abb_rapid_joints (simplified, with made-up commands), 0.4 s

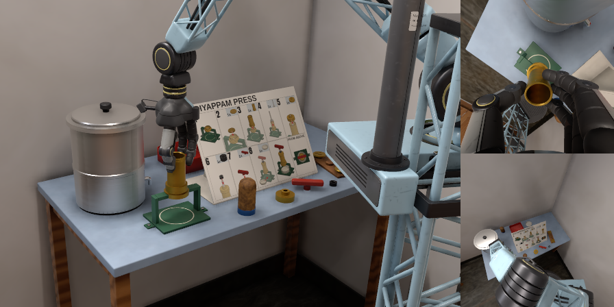R joints -73 43 -20 104 23 37 66, 408 559 180, 0 0 -100, 89 -45 0, 44, tips 0 -32 176, 30 18 175, 0 35 179, -30 20 176. Torso joints 561. Camera -955 686 768, 90 -18 -38, -19 -98 3
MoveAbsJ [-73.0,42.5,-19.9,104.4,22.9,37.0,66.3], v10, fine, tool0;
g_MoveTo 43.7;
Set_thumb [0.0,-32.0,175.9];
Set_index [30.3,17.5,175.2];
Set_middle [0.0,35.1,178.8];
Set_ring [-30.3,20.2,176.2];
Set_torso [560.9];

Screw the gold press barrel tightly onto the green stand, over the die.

MoveAbsJ [-80.3,44.9,-30.2,104.2,33.7,40.0,95.7], v150, fine, tool0;
g_MoveTo 28.9;
Set_thumb [0.0,-12.7,169.7];
Set_index [30.3,17.6,175.2];
Set_middle [0.0,16.1,174.8];
Set_ring [-30.3,18.9,175.8];
Set_torso [561.9];
